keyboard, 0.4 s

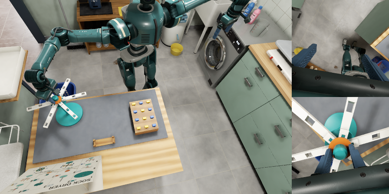R -463 818 428, 1 100 0, -21 0 -98, 41. L 511 608 809, 0 100 0, -80 0 -60, 110. Base. Camera 1070, 6 87 49, 100 -7 0

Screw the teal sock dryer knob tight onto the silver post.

R> q42
